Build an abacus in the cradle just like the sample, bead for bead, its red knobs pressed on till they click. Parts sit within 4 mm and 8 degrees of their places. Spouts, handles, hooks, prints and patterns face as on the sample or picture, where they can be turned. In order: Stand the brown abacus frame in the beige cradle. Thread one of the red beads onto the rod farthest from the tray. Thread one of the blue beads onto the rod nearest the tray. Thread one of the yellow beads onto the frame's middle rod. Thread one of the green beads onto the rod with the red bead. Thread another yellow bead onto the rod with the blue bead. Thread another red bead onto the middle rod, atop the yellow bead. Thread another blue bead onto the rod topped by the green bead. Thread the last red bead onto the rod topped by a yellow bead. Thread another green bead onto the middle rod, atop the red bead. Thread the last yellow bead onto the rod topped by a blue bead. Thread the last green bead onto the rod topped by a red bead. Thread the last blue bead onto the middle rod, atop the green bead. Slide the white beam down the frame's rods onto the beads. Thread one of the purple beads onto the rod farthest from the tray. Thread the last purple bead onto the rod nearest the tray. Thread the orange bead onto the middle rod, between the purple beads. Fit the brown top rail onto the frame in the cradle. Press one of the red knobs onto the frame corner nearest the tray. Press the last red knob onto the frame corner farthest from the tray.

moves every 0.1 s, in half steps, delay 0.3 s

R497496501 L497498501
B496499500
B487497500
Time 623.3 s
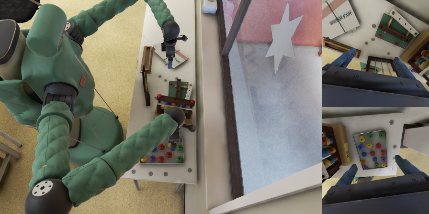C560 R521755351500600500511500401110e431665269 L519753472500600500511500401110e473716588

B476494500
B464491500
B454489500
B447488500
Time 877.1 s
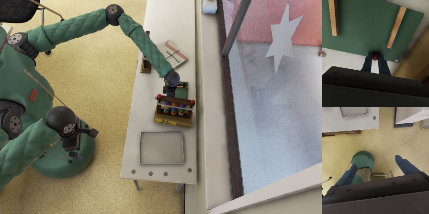C560 R430715326500600500511500401110e339670239 L524806436500600500495500400018e438718525

L487440530e489478517
L478440558e478472540
L469440585e463472564
L461446601e455478576
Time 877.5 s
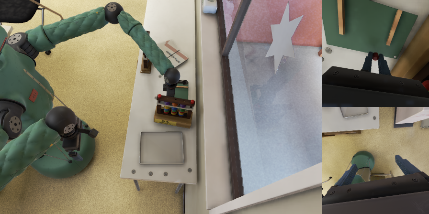C560 R430715326500600500511500401110e339670239 L523799437500600500495500400018e437714526

L459450609e452486579
L459452614e446488580
L459454614e445488575
L457454613e442490572
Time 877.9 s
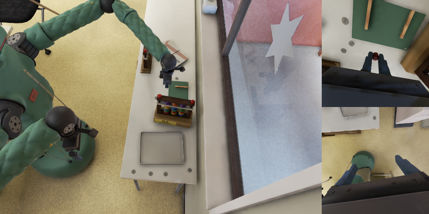C560 R429715326500600500511500401110e339670239 L517787454501600500495500400018e428707541

L459456609e439494568
L459454614e438496565
L459454614e435498564
L458454611e436496557
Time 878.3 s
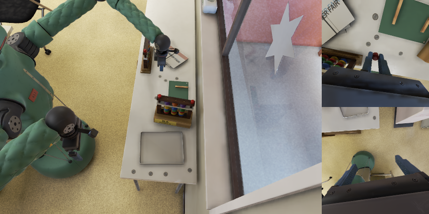C560 R429715326500600500511500401110e339670238 L508777478500600500494500400018e413703561

L460454612e435500555
L460454612e434504552
L459458609e436506547
L462460602e442508540
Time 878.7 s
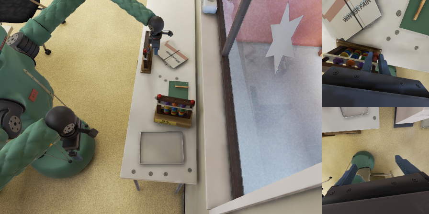C560 R429715326500600500511500401110e339670238 L500767503500600500495500400018e396701577

L465470592e453510532
L470478581e457512528
L477492560e473512518
L483506543e483512512
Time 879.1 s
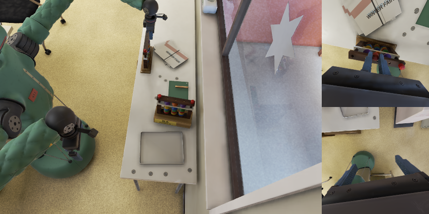C560 R429715326500600500511500401110e339670238 L491758527500600500494500400018e380702588

L490514524
L495516511
L497510501
L498504499
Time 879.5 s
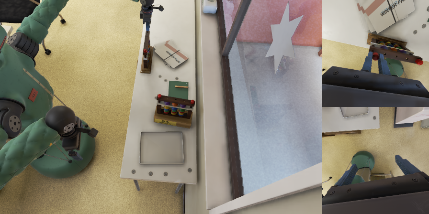C560 R429715327500600500511500401110e339670239 L486757541500600500495500400018e371704594

hold
hold
hold
hold
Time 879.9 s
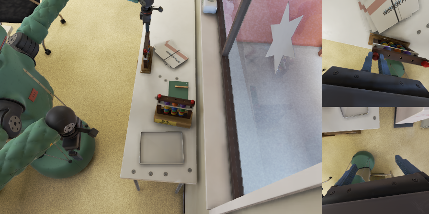C560 R430715327500600500511500401110e339670239 L486760542500600500495500400018e370706595

L499496497
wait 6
L497502501
L497506501
L497510501
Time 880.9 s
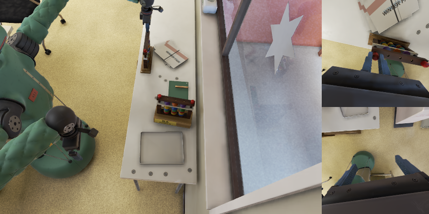C560 R430715327500600500511500401110e339670239 L486760542500600500495500400018e370705595

L497510501
L498510499
L498510499
L498508499
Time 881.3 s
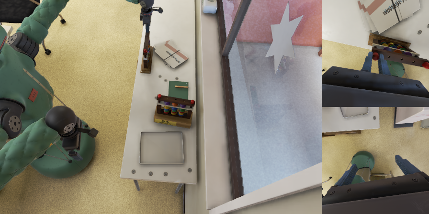C560 R430715327500600500511500401110e339670239 L486762542500600500495500400018e370706595

L498506499
L498510499
L498512499
hold
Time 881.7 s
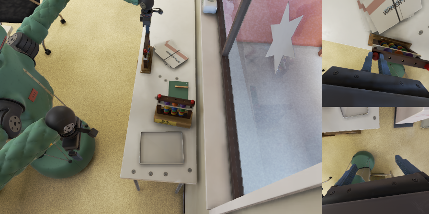C560 R429715327500600500511500401110e339670239 L486764542500600500495500400018e370707595

hold
L497506501
L497500501
L498494499
L498490499
L496488500
L496490500e507492495
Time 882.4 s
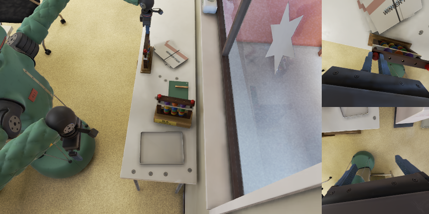C560 R430715326500600500511500401110e339670239 L486764542500600500495500400018e371708595

hold
hold
hold
L498498499
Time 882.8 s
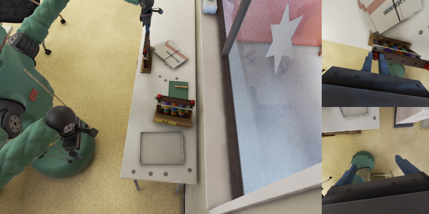C560 R430715327500600500511500401110e339670239 L486763542500600500495500400018e370707595

L498502499
L498502499
L498500499
hold
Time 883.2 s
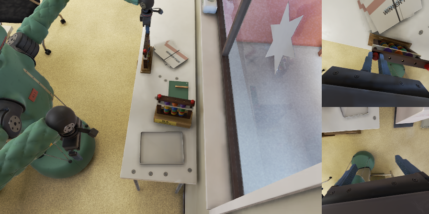C560 R430715327500600500511500401110e339670239 L486763542500600500495500400018e370706595

hold
L498500499500500500511
hold
hold
hold
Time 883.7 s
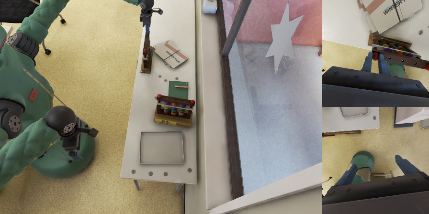C560 R429715327500600500511500401110e339670239 L486764542500600500495500400018e370707595

L497490501
L497480501
L496464500
L493448501
L480442508498500495500e482484504
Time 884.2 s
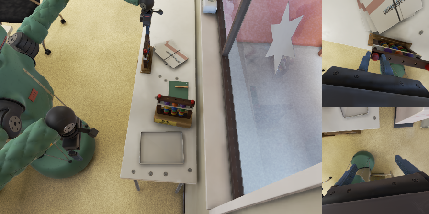C560 R430715327500600500511500401110e339670239 L486764542500600500495500400029e370707595

L462444517494502486500e451500522
L452450521490502479500e432518533
L451458522489500477500e428526533
L456464521492500480500
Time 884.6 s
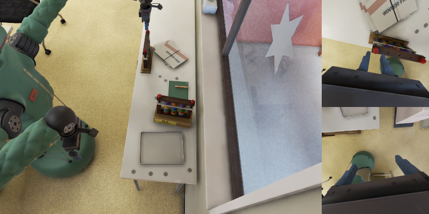C560 R430715327500600500511500401110e339670239 L484754543502600499495499400029e367704596

L462472517492500485500
L474478512494500490500
L483486507498500495500
L490490502
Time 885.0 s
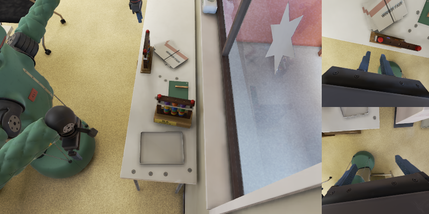C560 R429714327500600500511500401110e339670238 L474745548518598492493494400029e350709603

hold
L496496498
hold
hold
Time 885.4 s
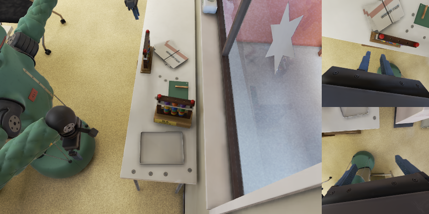C560 R430715327500600500511500401110e339670239 L470742550523597490493491401029e344712605

hold
hold
hold
hold
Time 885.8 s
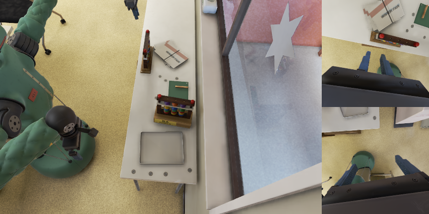C560 R430715327500600500511500401110e339670239 L470742550523597490493491401029e344712606

hold
hold
hold
hold
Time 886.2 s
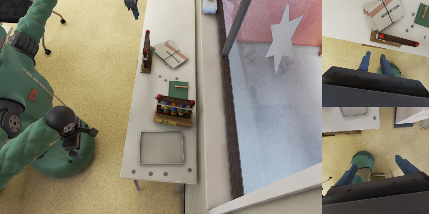C560 R430715327500600500511500401110e339670239 L470742550523597490493491401029e344712606

done
